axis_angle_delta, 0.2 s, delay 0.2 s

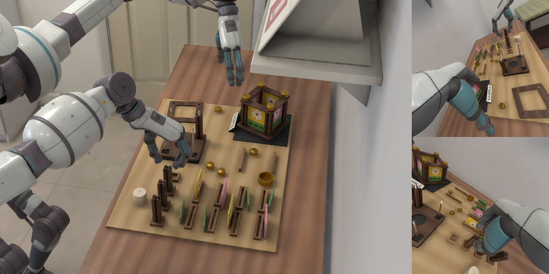R 701 81 134, 1 1 -100, 95 32 1, 31, tips 21 32 153, 34 84 155, 9 84 155. L 652 513 167, 0 -2 -100, -72 70 -1, 119, tips 21 14 152, 30 -130 154, 6 -130 154. Base. Camera 1351 -858 1114, -39 68 -62, 87 49 0

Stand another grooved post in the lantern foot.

right position: 0.1 -0.1 -0.5; rotation: -0.93 0.34 -0.12 0.3; gripper: 3.1; thumb: 0.0 0.0 0.0; index: 0.0 0.0 0.0; middle: 0.1 0.0 -0.1
left position: 0.0 0.1 -0.1; rotation: 0.16 0.99 0.05 0.1
base: 0.0 0.0 0.0
